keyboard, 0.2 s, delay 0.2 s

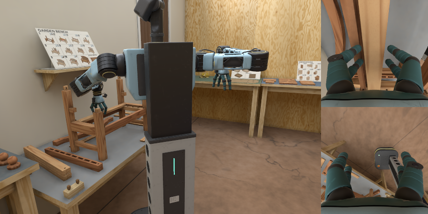R 389 237 1297, 0 100 0, 28 0 -96, 112, tips 19 -66 131, 19 66 131, -19 66 131, -19 -66 131. L -456 431 1413, -1 100 2, 88 1 -47, 55, tips 19 35 131, 19 -36 131, -19 -35 131, -19 35 131. Base. Camera 648, -1 27 96, 100 3 0

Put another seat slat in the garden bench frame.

L> r27 s13 q1 j1
